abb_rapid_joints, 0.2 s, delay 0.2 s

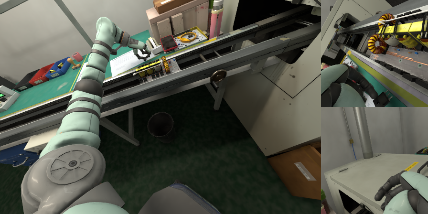R joints 138 75 -72 93 -114 64 -98, 681 -111 1124, 34 76 -55, 93 -36 8, 17, tips 14 19 90, 14 60 91, 5 37 63. L joints 69 75 -6 54 132 -109 -36, 652 505 807, 17 5 -98, -50 86 -4, 6, tips 15 -25 91, 15 -49 92, 5 -37 54. Torso joints 44. Camera 290 55 1101, 35 50 -79, 55 -79 -27
T_ROB_R: MoveAbsJ [138.4,75.1,-72.3,93.4,-114.3,64.4,-97.6], vmax, fine, tool0;
T_ROB_R: g_MoveTo 16.5;
T_ROB_R: Set_thumb [13.8,19.2,90.4];
T_ROB_R: Set_index [14.1,59.9,91.0];
T_ROB_R: Set_middle [5.4,36.7,62.6];
T_ROB_L: MoveAbsJ [68.6,75.3,-6.0,54.4,131.6,-109.2,-36.4], vmax, fine, tool0;
T_ROB_L: g_MoveTo 5.5;
T_ROB_L: Set_thumb [14.9,-25.3,90.9];
T_ROB_L: Set_index [15.4,-49.3,91.8];
T_ROB_L: Set_middle [5.1,-37.5,54.5];
Set_torso [44.2];

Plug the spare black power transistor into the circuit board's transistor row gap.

T_ROB_R: g_MoveTo 16.7;
T_ROB_R: Set_thumb [13.7,19.6,90.3];
T_ROB_R: Set_index [14.0,60.1,91.1];
T_ROB_R: Set_middle [5.7,36.7,62.3];
T_ROB_L: MoveAbsJ [78.8,71.7,-9.4,43.0,136.2,-123.6,-46.1], vmax, fine, tool0;
T_ROB_L: g_MoveTo 0.0;
T_ROB_L: Set_thumb [15.4,-29.6,89.2];
T_ROB_L: Set_index [16.0,-45.7,90.3];
T_ROB_L: Set_middle [5.1,-36.9,55.1];
